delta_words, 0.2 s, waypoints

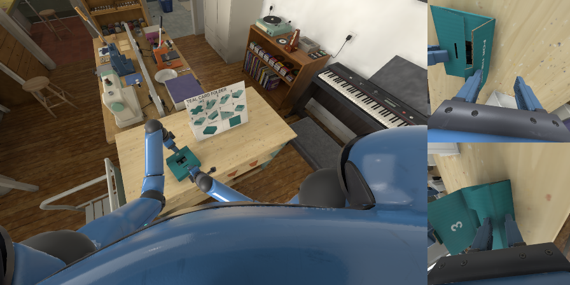R -133 827 287, -45 70 55, 44 71 -55, 27. L -240 746 402, 15 99 9, -64 3 77, 64. Base. Camera 876, 0 87 50, 100 0 0

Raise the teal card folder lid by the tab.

R right 1 down 2 tipaway 0 close 1 L right 19 down 13 near 21 tipnear 2 tipright 2 open 1 B500500500
